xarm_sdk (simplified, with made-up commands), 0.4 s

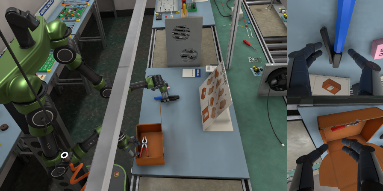R 422 -99 141, 47 23 -85, -6 97 23, 35, tips 0 -26 146, 12 25 147, -12 26 147. L 625 423 24, 26 -5 -97, 7 100 -3, 66, tips 0 42 145, 12 -41 147, -12 -41 147. Base. Camera 595 -920 1342, -8 72 -69, 99 0 -11
right.set_servo_cartesian([422.5, -98.8, 141.3, 164.7, 27.9, 176.0])
right.set_gripper_position(233)
right.move_thumb(0.0, -26.2, 145.6)
right.move_index(11.5, 25.2, 146.5)
right.move_middle(-11.5, 25.7, 146.7)
left.set_servo_cartesian([625.0, 423.3, 23.5, -178.0, 15.1, 176.5])
left.set_gripper_position(443)
left.move_thumb(0.0, 42.1, 145.3)
left.move_index(11.5, -40.5, 146.9)
left.move_middle(-11.5, -40.9, 146.6)
base.move(0.0, 0.0, 0.0)

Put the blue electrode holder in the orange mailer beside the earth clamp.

right.set_servo_cartesian([422.4, -99.0, 141.3, 164.6, 27.9, 176.0])
right.set_gripper_position(234)
right.move_thumb(0.0, -26.5, 145.6)
right.move_index(11.5, 25.3, 146.5)
right.move_middle(-11.5, 25.8, 146.6)
left.set_servo_cartesian([624.3, 422.7, 20.1, -178.1, 15.1, 176.4])
left.set_gripper_position(406)
left.move_thumb(0.0, 37.1, 145.3)
left.move_index(11.5, -35.5, 146.9)
left.move_middle(-11.5, -35.9, 146.6)
